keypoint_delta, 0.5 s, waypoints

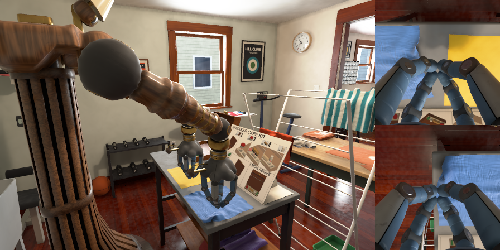R 101 447 651, -1 100 0, 35 0 94, 6, tips 0 -13 179, 14 0 179, 0 13 179, -14 0 179. L 2 454 895, 1 100 0, -94 1 35, 7, tips 0 13 179, 13 0 179, -1 -13 179, -13 0 180. Base. Camera 539, -1 22 98, 100 3 0

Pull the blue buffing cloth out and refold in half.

R509505507499500482507502504t500492500i508500500m500508500r493500500 L513504496485500510507501502t500508500i508500500m501492500r492500499 B500500500
